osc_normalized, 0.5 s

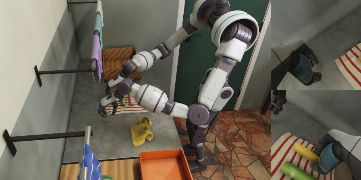R 693 -3 848, 0 0 -100, 100 0 0, 25, tips 21 36 153, 29 82 155, 6 81 154. L 735 218 877, -2 0 -100, -100 -1 2, 29, tips 21 -33 153, 30 -83 154, 6 -83 154. Base. Camera 666 1351 1913, -7 -79 -60, -100 10 -1

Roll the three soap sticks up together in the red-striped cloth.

[-0.008, 0.000, -0.109, 0.000, 0.000, 0.000, 0.82, 0.000, 0.000, 0.000, 0.000, 0.000, 0.000, 0.000, 0.000, 0.000, 0.000, 0.000, 0.000, 0.000, 0.000, 0.000, 0.50, 0.000, 0.000, 0.000, 0.000, 0.000, 0.000, 0.000, 0.000, 0.000, 0.000, 0.000, 0.000]
